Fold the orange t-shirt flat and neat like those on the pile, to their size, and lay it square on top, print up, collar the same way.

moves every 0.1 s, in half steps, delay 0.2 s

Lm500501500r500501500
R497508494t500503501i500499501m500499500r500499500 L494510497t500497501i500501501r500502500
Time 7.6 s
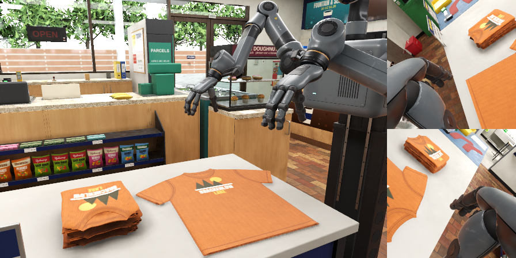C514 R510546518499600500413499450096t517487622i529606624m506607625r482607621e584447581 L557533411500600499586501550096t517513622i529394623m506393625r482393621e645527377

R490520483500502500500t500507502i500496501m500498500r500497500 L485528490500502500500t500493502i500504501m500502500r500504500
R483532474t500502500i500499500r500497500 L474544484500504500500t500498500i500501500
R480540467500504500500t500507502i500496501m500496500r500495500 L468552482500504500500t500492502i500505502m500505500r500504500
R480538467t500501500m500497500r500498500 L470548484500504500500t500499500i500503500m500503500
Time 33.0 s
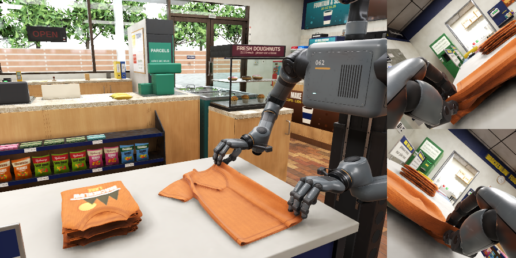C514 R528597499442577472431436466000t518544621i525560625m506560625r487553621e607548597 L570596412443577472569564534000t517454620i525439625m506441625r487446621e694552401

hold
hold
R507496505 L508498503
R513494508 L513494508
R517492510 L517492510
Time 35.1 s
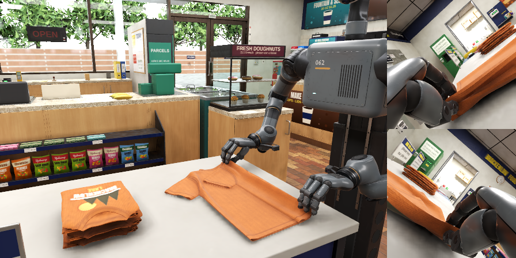C514 R536597504443577471431436466000t518544621i525560625m506560625r487554621e612542601 L578596417443577471569564534000t517454621i525439625m506440625r487445621e699549401

R500494500t498484502i501507500m500506500r499508500 L502494500t500518502i501494500m500493500r499492500
R502494500t499493501i500503500m500502500r500504500 L502494500t499507501i500498500m500498500r500498500
R502494500t500492500i501507500m500507500r499508500 L500494500t499507500i501493500m500494500r499493500
R500492500t500499500i500502500m500502500r500503500 L500492500t500501500i500498500m500498500r500497500
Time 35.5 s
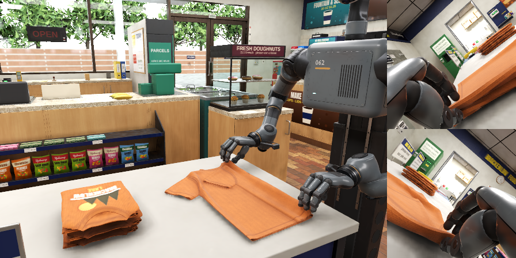C514 R536596503443577471431436466017t516530624i525563624m506563624r486562621e612541602 L578595417443577471569564534017t517471623i525437625m506437625r486437621e700549401

R500492500t500494500i501507500m500507500r499507500 L502492500t500506500i501493500m500493500r499493500
R500494500t500498500i500502500m500502500r500502500 L502494502t500501500i500498500m500498500r500498500
R502494500t500493500i501507500m500507500r499507500 L500494502t500506500i501493500m500493500r499494500
R502494502t500498500i500502500m500502500r500502500 L502492500t500502500i500498500m500498500r500498500
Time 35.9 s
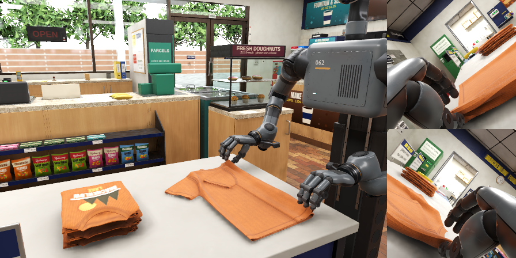C514 R536594504443577471431436466027t516525624i526569624m506569624r485569621e612541602 L579593417443577471569564534027t517475624i525432625m506431625r485431621e700548401

R506490503t500495500i500505500m500505500r500505500 L506490503t500506500i500495500m500495500r500495500
R509488505502500498500t500498500i500502500m500502500r500502500 L509490505502500498500t500502500i500499500m500499500r500498500
R513488506t500496500i500503500m500504500r500503500 L511488506t500504500i500496500m500496500r500496500
R513488506500500498500m500502500 L511486506500500498500t500502500i500498500m500498500r500498500
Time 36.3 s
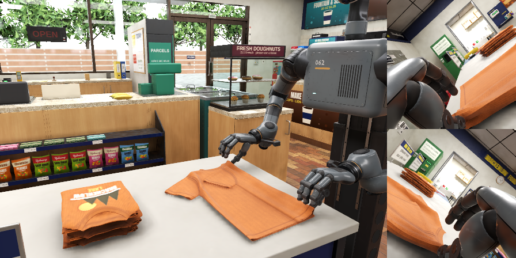C514 R537592504443577472431436466036t516521624i526573624m506573624r485574621e613540603 L579592418443577472569564534036t517479623i526427625m506427625r485427621e701548401

R511488506501500496500t500497500i500503500m500503500r500503500 L511486506501500496500t500503500i500497500m500497500r500497500
R509486505503500496500i500502500r500502500 L511486506503500496500
R504478503505500495500m500501500 L504478503503500494500
R498468500505500491500 L496470497505500491500
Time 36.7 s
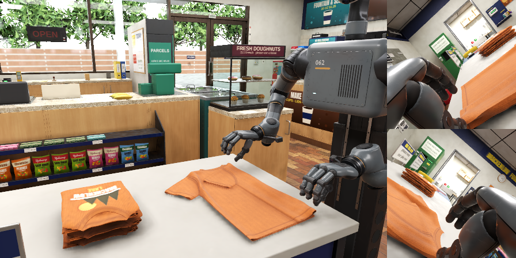C514 R540590505445579472430438465043t516517624i526576624m506577625r485577621e614537604 L582589419445579473571562535042t517482623i526424625m506424625r485423621e703546401

R495464495506500489500e489486511 L495466495506500489500
R495466495506500489500e481486508 L495466495506500489500
R495466495505500491500e477486507 L492464497506500489500
R494468497505500491500 L494466497503500490500
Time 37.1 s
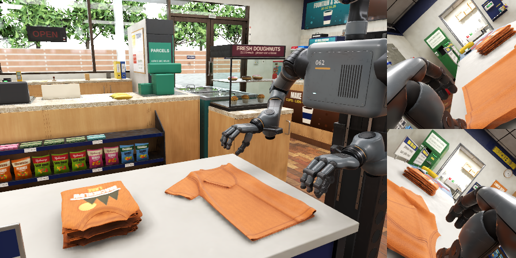C514 R539583505450583475426445463044t516517624i526577624m506577625r485577621e614534606 L582583419450583476575555537043t517483623i526423625m506423625r485423621e703544399

R496480497 L496480499503500494500
L498492500
hold
hold
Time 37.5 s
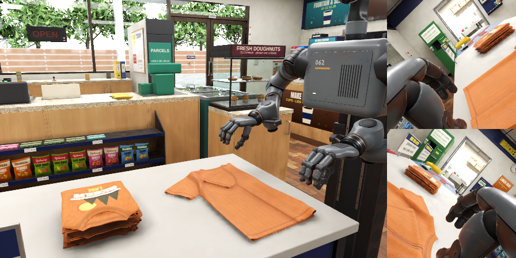C514 R539578505455587478423450461044t516517624i526577624m506577625r485577621e609531607 L581577419455587478578550538043t517483623i526423625m506423625r485423621e702543397

R473500478503500492500i500499500 L474502486503500492500r500501500e470510486
R445500456506500485500t501501500i500500501r500499500 L447504471506498487500t500499500i500501500m500501500e441520474
R431502444508498483500i500499500m500499500 L432504465508498483500
R433502445510498483500m500499500 L432504465508498483500r500501500
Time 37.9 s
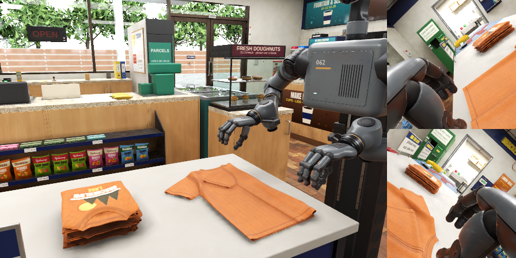C514 R535578502458588479421453461044t516517624i526577624m506577625r485577621e606533606 L578577417458588479579547539043t517483623i526423625m506423625r485423621e699544396

R438500447510498483500t500501500m500499500r500499500 L438500468508500483500
R440498450508498483500e408516447 L440500468508500485500r500501500
R436498447508498483500t500504500i500498500m500499500 L438500468508498485500t500499500i500501500m500501500
R434502447508498483500t500502500m500498500r500499500 L436504467508498483500r500501500e426498480
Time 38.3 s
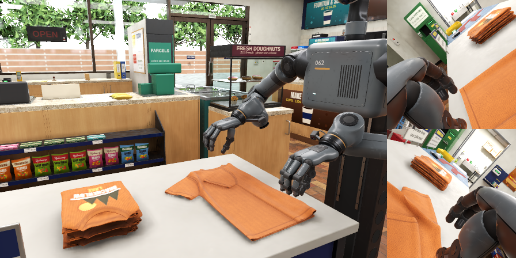C514 R521579490470594485416466457042t517518624i526576624m506576624r485576621e584541597 L564578409470594485584534542042t517482623i526424625m506424625r485424621e684548391

R441510446508498485500t500504500m500499500 L443512470508498485500t500495500i500503500m500502500e434494483
R447516443506500487500t499500500m500498500r500498500 L455518476508500487500t500499500i500501500m500501500
R453518441506500487500t499500500 L460520479508500487500
R453520441506500487500t500499500i500499500m500498500r500498500 L458520478508500487500
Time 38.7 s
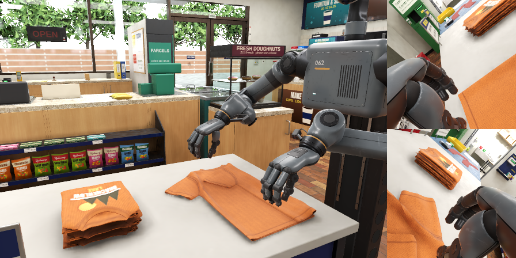C514 R507581479482598491413480454037t517521624i526574624m506575624r485575621e567544583 L551581403482598490587521545037t517480624i526426625m506426625r485425621e668548387

R451522443508500487500t501504499i500498500m500499500 L456522478508500485500
R449522443508500487500t500501500m500499500r500499500 L456524478506500485500r500501500
R449522443506500487500t500503500r500499500 L458522478506500487500
R453522445506500487500t500506500i500497500m500498500 L462522479508500489500
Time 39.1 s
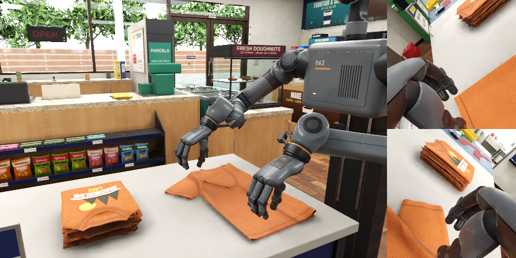C514 R497585467492600497412492454034t517522623i526573624m506573624r485573621e556547567 L542585398493600496589508546038t517481623i526426625m506426625r485425621e657547386

R465522463t500499500i500500501m500499500 L472522484505500491500
R476526481500500498500i500501500e492496473 L481524489503500494500
R483530492i500501500m500501500 L489524494503500496500
R485526494 L490524497
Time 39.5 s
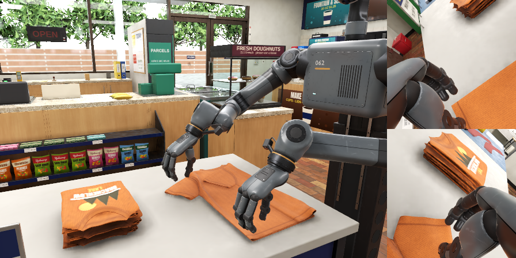C514 R488591457500600501411501454031t517524623i526571625m506571624r485572621e550546551 L535591394502600501589498546038t517481623i526426625m506426625r485426621e647546387

R490524497 L494520497
R496518499 L496516497500500500500
R500514500 L500512500
R502514500 L502512500
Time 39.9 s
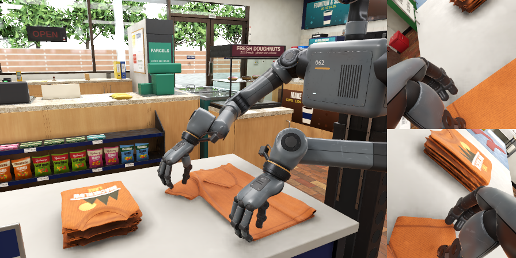C514 R486596456500600500411500454034t517521623i526572625m506572624r485572621e549547548 L533596394503600502589496546038t517481623i526426625m506426625r485426621e644547389

R502514500 L502512500
R500514500 L500512500
R500508500 L500508500
hold
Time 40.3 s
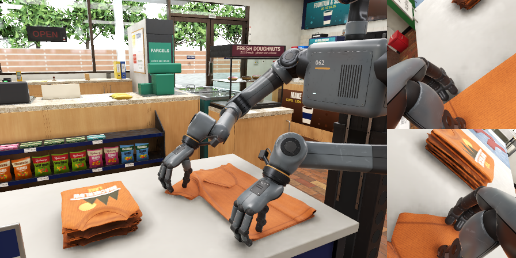C514 R486599456500600500411500454034t517521623i526572625m506572624r485572621e550547547 L534598394503600502589496546038t517481623i526426625m506426625r485426621e644548390

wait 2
R500504500
Rt500502500i500499500r500496500 Lt500498500i500501500m500501500r500505500
R502504502t501507499i500496499m500498500r501494500 L504504501t501493499i500504499m500502499r501506500
R504504503t501515497i499492498m500496499 L506504503t501486498i499508499m500504499
R504504503t502522494i499488497m500494498 L506504503t502479495i499513498m500507499r500503500
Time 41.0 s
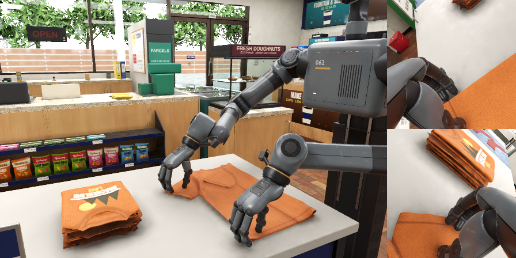C514 R486599456500600500411500454033t517522623i526571625m506572624r485570621e550548547 L533598394502600501589497546037t517480623i526426625m506426625r485428621e644548390

R504502503t502524492i499486497m500492498r500498500 L504502503t502480494i499512497m500507498r500502500
Rr500498500 L504502503t502480493i499513497m500509498r500504500
R504500503t501509497i499493498m500495499r500496500 L504500503t501489496r500505500
Rt501505499i500494499m500496500r500495500 L504500501t500496499i500505499m500504500r500505500
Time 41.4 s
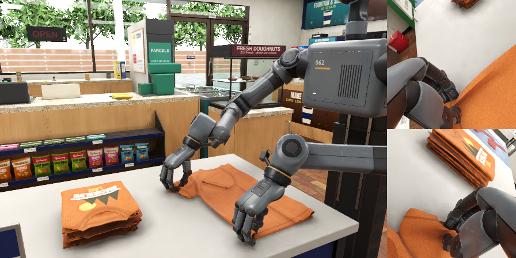C514 R487600456500600500411500454004t518542618i525560622m506566622r486566621e551548548 L534599394503600502589497546009t518461619i525438623m506433623r486432621e645548390

R504500503t501504500 L504500501t500497500m500503501r500505500
R504500503t500502500i500494499m500498501r500496500 L504500503498500502500t500499501i500504500m500502501
R504500503m500498501r500497500 L504500503i500505499r500503500
R504500503t500501501r500497500 L506500503i500505499m500502500r500503500
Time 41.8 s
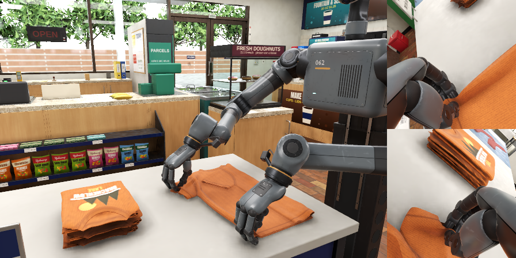C514 R487600457500600500411500454000t518545619i525559623m506561622r486561621e551548549 L535599395503600502589497546000t518456619i525440623m506439622r486438621e646548390

R504500503t500502500m500498500r500497500 L506500503t500497500i500505499m500502500r500503500
R504500503 L504500503t500498500
R504502501t501508497i499492498m500497499r500498500 L504502503t501492497i499508498m500504499r500502500
R504500501t501507497 L504502503t501491497r500502500
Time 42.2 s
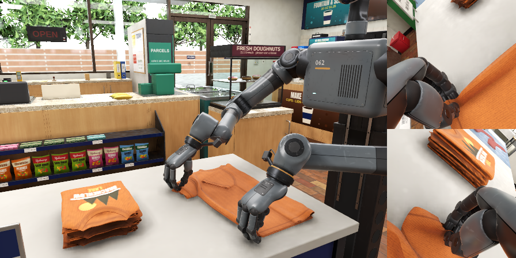C514 R488600457500600500411500454000t517544620i525558623m506559623r486558621e551548549 L536599395502600501589498546000t518457620i525441623m506441623r486442621e647549390

R504500503t502515493i499488496m500495498 L506502503t502486494i499512496m500505498
R504502503i499488495m500495498r500499500 L506502501t502485493m500505498r500502500
R504502503t504521490i499485494m500493498 L506502501500500500500t503479489i499517493m500507497
R504500503t504522489i499484493m500493497r500499500 L504502503t503477488m500508497
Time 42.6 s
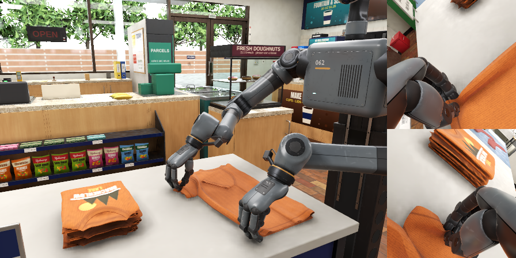C514 R489600457500600500411500454000t517544620i524557624m506558623r487556621e552549550 L537599396502600501589498546000t518457620i525442624m506442623r487444621e647549390

Rt504522489i499483493r500499500 L504502503i499518492r500501500
R502502500t504523489m500492497r500498500 L504502503500500500500t503477488m500508497
R504502501i499482493 Lr500501500
Rt504523488 L502500500t503476488i498519492r500501500
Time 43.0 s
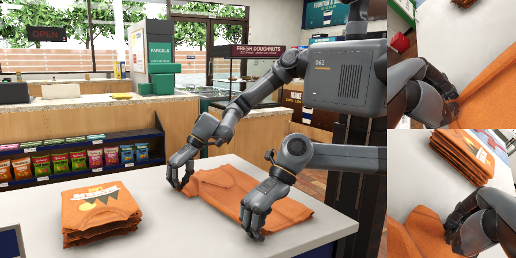C514 R490600458500600500411500454000t517545620i524557624m506557623r487555621e552549551 L538599396502600501589498546000t518456620i525442624m506443623r487446621e648549390

R502502502t504523487i498481492m500490496r500498500 Lm500509496
Rt505524487 Lr500501500
hold
R500502500i498481492 Li498520492r500501500
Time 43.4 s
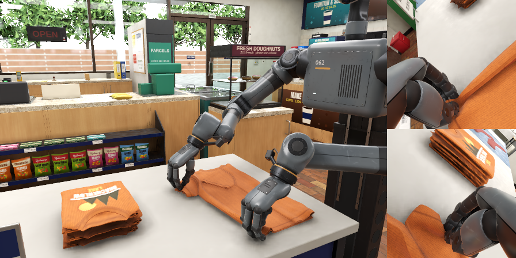C514 R490600458500600500411500454000t516545621i524557624m506557624r487552621e552549551 L538599396502600501589498546000t517456621i525442624m506443624r487447621e649549390

hold
Lt504476487
Rt505525487i498481491m500490496r500499500 Lt504475487m500510496r500501500
R502496500 L502498500500500502500
R504482503500500502500 L502492500497500504500e507494493
R504472503497502504500i498480491 L504488503497502506500i498520491
R504468501497502506500 L504484503497502506500t504474486
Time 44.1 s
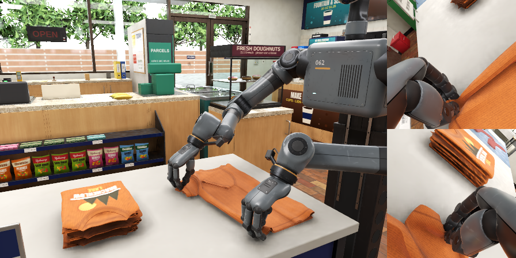C514 R490599458500600500411500454000t516545621i524556625m506557624r487551621e552549551 L538598396501600501589499546000t517456621i524443625m506444624r487449621e649549389

R507468505497500508500m500489495 L504486501497500508500
R515466508495500509500t505526486 L504488503494500511500
R519466511494500511500e508498529 L506490503492500513500
R521468511494500513500e508498529 L507488505492500513500
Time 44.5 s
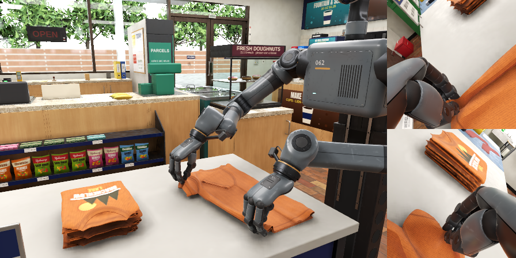C514 R491593459496600498411495454000t516545621i524556625m506557624r487551621e552548554 L539596396497600498589504545000t517456621i524443625m506444624r487449621e652549388

R519468511492500513500e510500530 L506488503494500515500
R519470509492500513500e514502528 L506490503494500515500
R515476506494500511500 L504492503494500511500
R508488503
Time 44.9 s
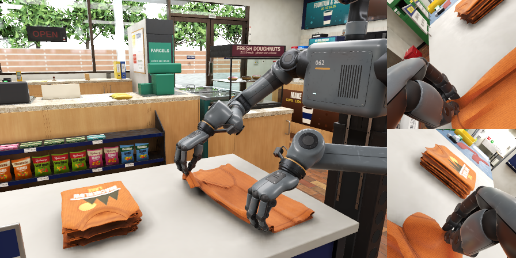C514 R495586461486599493412485455000t516545621i524556625m506557624r487551621e555548560 L540593397486599493588515545000t517456621i524443625m506444624r487449621e656550389

hold
L500502500
hold
hold
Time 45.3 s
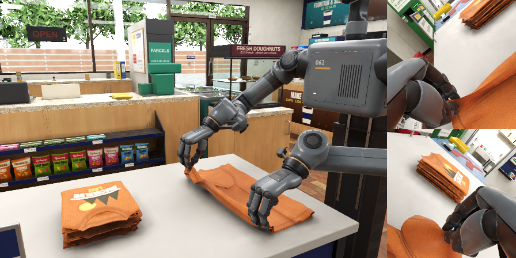C514 R497582461481598491413479455000t516545621i524556625m506557624r487551621e556548563 L540592397481598491587521544000t517456621i524443625m506444624r487449621e659551390

hold
hold
R513486508497500504500 L504492503497500504500
R526474514497500508500 L508484503495500505500
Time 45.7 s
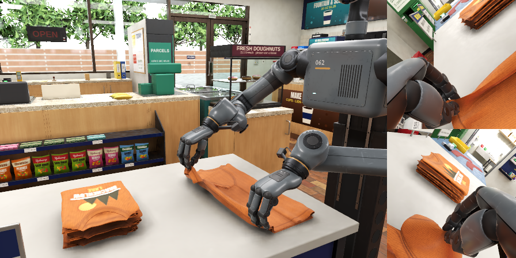C514 R497583461482598491413479455000t516545621i524556625m506557624r487551621e556548563 L540592397481598491587521544000t517456621i524443625m506444624r487449621e659551390

R534468517497500508500 L511480506495500507500
R534466517495500507500 L509480505497500510500
R530468516495500507500 L508482503497500510500
R530472516497500510500 L508484503495500507500
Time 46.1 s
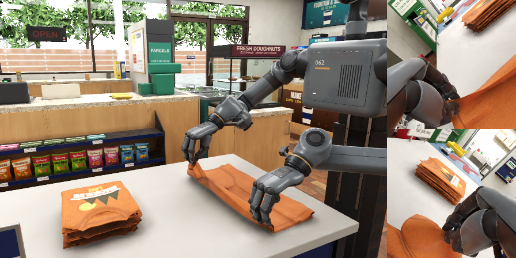C514 R501578464478597489414475456000t516545621i524556625m506557624r487551621e558549567 L542590398478597488586525544000t517456621i524443625m506444624r487449621e661551390

R534484519497502510500 L511490506495500509500
R540496521495502509500e524500531 L517496508494500511500
R542500522495500509500 L521500511494500511500
R542502522494500511500 L521500511494500511500
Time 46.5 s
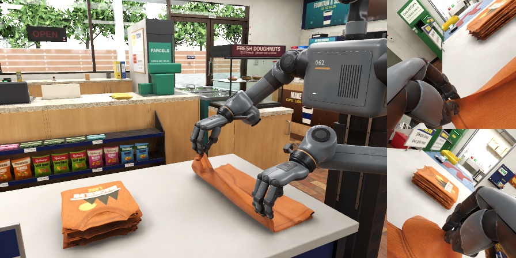C514 R508572467471595486416468457000t516545621i524556625m506557625r487551621e562549573 L543586399471595485584532543000t517456621i524443625m506444624r487449621e665552390

R540504521494500511500 L519500509495500509500
R540506519494500511500 L519500509495500509500
R538514519494500511500 L519504509494500511500
R534526519495500509500 L517512508494500511500
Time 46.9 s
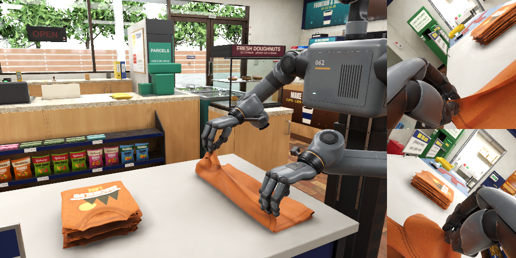C514 R517572472463591482419459459000t516545621i524556625m506557625r487551621e569549580 L547586401464591481582541541000t517456621i524443625m506444624r487449621e671553393

R534530519495500509500 L517514508494500511500e524508513
R532530518494500511500e537500523 L517514510494500511500e524506513
R532532516494500511500e535498523 L517514508494500511500
R532532516494500511500e534498519 L515514508494500511500
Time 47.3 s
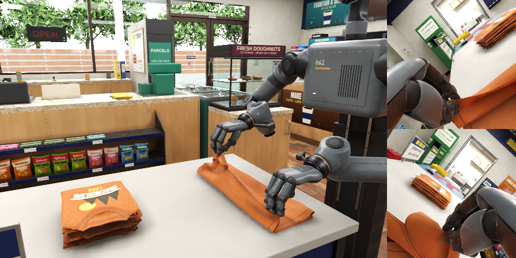C514 R525577476455587478423450461000t516545621i524556625m506557624r487551621e580550587 L551588403455586477577550539000t517456621i524443625m506444624r487449621e679556397

R528532514495500509500 L513514506495500509500
R521534511495500507500 L509516505495500509500
R517536508495500507500 L508516503497500510500
R515536508495500507500 L508516503497500508500
